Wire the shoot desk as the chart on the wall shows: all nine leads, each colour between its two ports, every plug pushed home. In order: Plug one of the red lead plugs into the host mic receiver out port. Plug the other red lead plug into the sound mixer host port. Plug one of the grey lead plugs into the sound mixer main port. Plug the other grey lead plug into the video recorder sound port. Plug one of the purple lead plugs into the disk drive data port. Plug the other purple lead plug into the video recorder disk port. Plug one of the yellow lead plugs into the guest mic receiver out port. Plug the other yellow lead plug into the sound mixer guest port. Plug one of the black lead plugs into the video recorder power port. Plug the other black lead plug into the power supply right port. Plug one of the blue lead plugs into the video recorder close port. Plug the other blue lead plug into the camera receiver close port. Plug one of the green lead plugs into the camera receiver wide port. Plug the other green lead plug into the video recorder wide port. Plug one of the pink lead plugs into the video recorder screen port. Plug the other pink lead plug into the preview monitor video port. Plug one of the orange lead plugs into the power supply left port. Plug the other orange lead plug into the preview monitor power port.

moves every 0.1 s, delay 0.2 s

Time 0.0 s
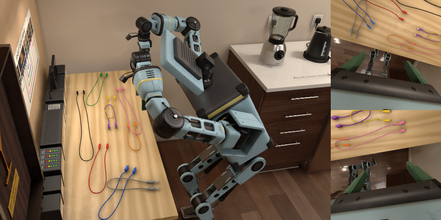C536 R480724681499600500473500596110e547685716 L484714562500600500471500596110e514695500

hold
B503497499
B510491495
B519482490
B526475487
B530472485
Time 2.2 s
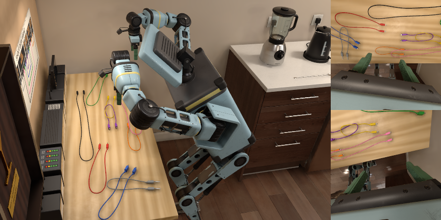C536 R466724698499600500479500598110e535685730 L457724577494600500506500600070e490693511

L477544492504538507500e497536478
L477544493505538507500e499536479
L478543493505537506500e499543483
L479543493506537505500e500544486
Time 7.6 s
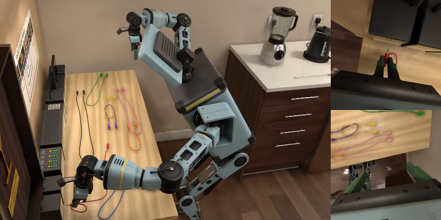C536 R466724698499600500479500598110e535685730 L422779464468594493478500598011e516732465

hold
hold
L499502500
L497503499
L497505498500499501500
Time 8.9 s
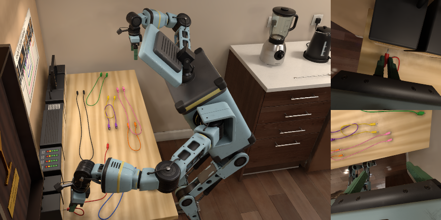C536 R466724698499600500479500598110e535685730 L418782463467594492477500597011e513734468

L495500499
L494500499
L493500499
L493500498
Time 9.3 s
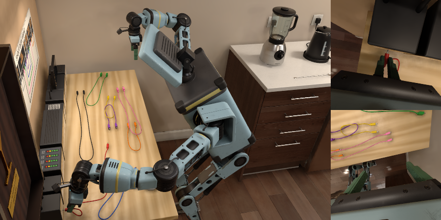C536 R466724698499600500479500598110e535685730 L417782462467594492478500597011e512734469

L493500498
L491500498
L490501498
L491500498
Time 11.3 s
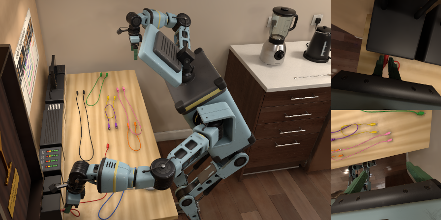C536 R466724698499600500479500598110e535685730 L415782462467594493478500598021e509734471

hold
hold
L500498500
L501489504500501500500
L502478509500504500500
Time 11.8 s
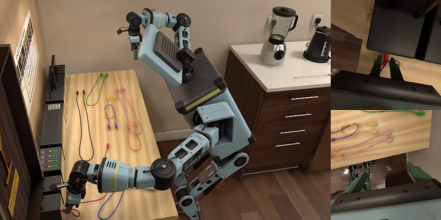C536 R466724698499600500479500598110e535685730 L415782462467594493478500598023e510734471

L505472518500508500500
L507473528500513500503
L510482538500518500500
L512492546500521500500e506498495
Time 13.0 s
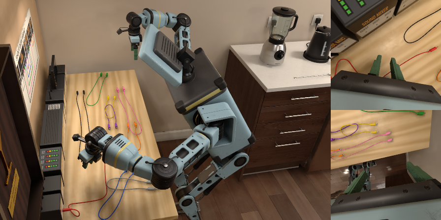C536 R466724698499600500479500598110e535685730 L427769517472594521561500579026e511731470

L519499562500530500500
L518501560501529500500
L516503554501526500500
L515506547501522500500
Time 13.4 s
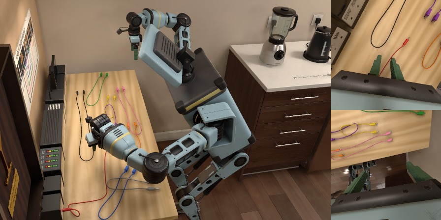C536 R466724698499600500479500598110e535685729 L434769544484594531589500545026e503733477

L512513537501517500500e488504519
L509519528501512500500e492508515
L506521519500507500500
L504520513500504500500
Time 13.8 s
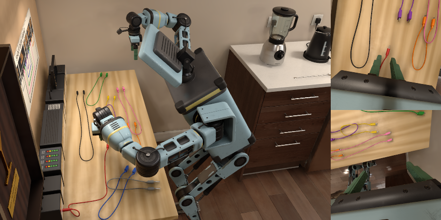C536 R466724698499600500479500598110e535685729 L439774563494593535599500516026e495735487

L502512506
hold
hold
hold
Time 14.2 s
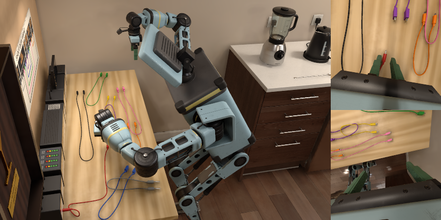C536 R466724698499600500479500598110e535685730 L441780568496593536599500511026e493739491

hold
L500510499
L500519499
L500521500
L499516500
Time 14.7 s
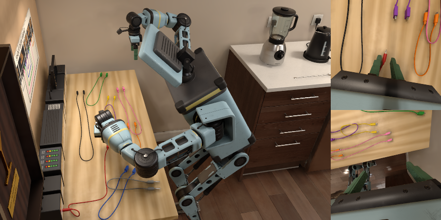C536 R466724698499600500479500598110e535685730 L441783567496593536599500511026e494740491

L500514500
L500513500
L500508500
hold
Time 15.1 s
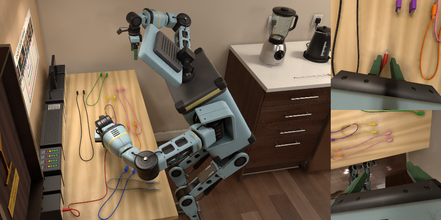C536 R466724698499600500479500598110e535685730 L441790567496593536599500511026e494744491

hold
L500500500500500500474
hold
hold
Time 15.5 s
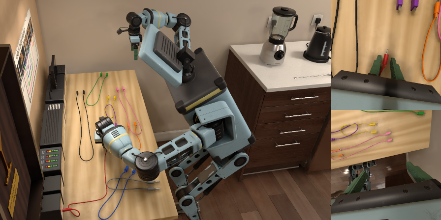C536 R466724698499600500479500598110e535685730 L441791567496593536599500511024e495745491

hold
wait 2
L498488498500498500500
L496475496500494500500e499485495
L494463493500490500500e499478493
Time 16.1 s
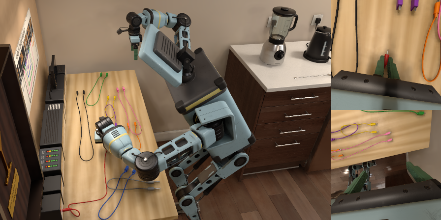C536 R466724698499600500479500598110e535685730 L441791567496593536599500511011e495745491

L492458490500486500500
L486464484500481500500
L482478479500476499500
L478489474500471500500
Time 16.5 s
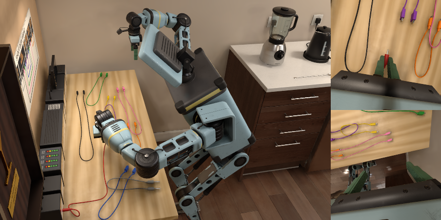C536 R466724698499600500479500598110e535685730 L438777564490593535597500526011e494737489

L476495471500467500500
L475498469500466500500e505494492
L475498468500465500500e503491494
L475498467500465500500
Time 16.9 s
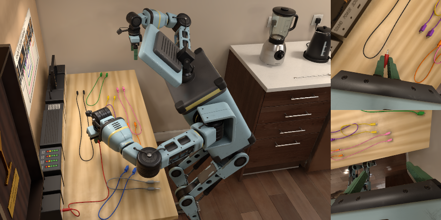C536 R466724698499600500479500598110e535685730 L430771553477593528578500563011e496734485

L475498468500465500500
L475498468500466500500
L477499469499467500500
L480503472499471500500
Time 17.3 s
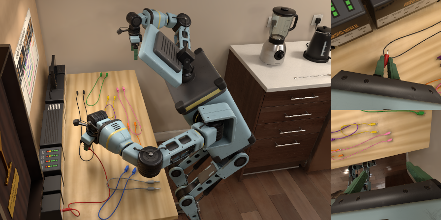C536 R466724698499600500479500598110e535685729 L419770539466593513536500593011e497731484

L483508476500476501500
L487515481500482501500
L490519485500487500500e498505504
L493520489500492500500e498504503
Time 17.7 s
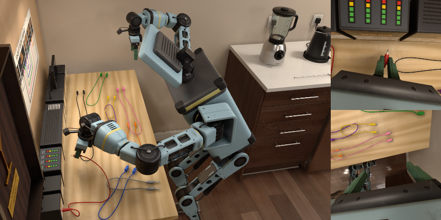C536 R466724698499600500479500598110e535685729 L410772525464593496489500599011e495731487

L495518493500495500500
L497512496500497500500
hold
hold
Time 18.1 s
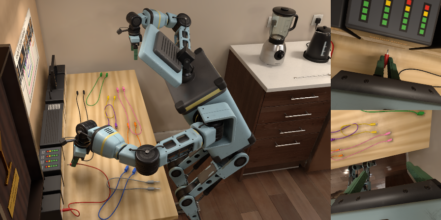C536 R466724698499600500479500598110e535685730 L408779521465593492478500598011e494733488

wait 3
L499501499
L497503498
L496504498499499500500
L496504498499499501500
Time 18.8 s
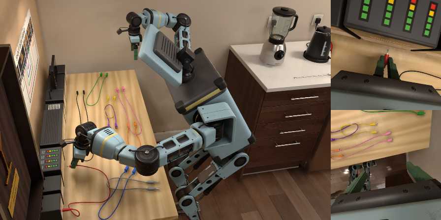C536 R466724698499600500479500598110e535685730 L407780520464593492477500597011e494734488

L496503498
L495502498
L494501499
L494501499
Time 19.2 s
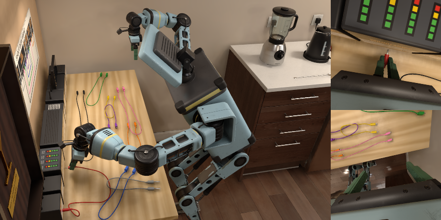C536 R466724698499600500479500598110e535685730 L406782519464593491477501597011e494734489

L495500499
L495499499
L494499499
L493499498
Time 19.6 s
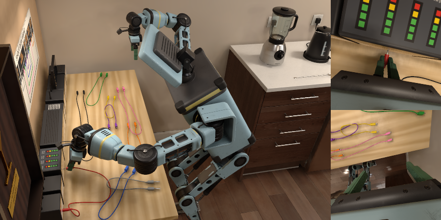C536 R466724698499600500479500598110e535685730 L403783519464593491477500597011e493735491

L493499498
L492499498
L491499498
L490499498
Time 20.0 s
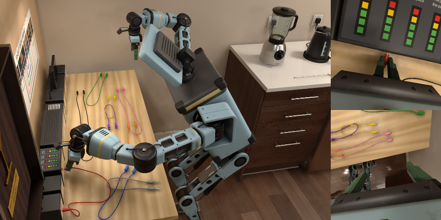C536 R466724698499600500479500598110e535685730 L402783519465593491477500597011e491734493

L491499498
L489499497
hold
L498502500500500500500
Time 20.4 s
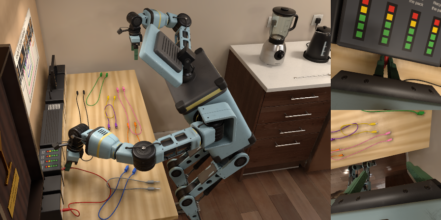C536 R466724698499600500479500598110e535685729 L401783518466594491477501597011e490734495

L498501499500500502500
hold
hold
hold
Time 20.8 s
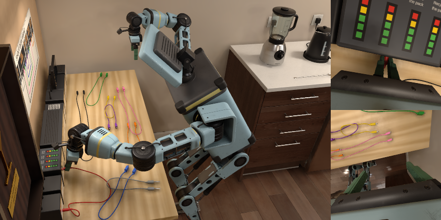C536 R466724698499600500479500598110e535685729 L401783518466594491477501597011e491734494

hold
L499499500500500502500
L501499500
hold
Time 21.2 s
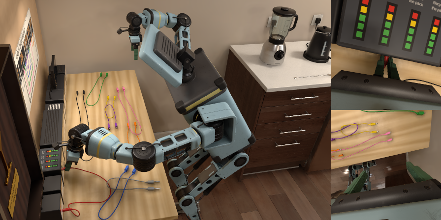C536 R466724698499600500479500598110e535685729 L401783518465593491477500597011e491734494

hold
hold
L501499500499500500515
L502499500499500500512
hold
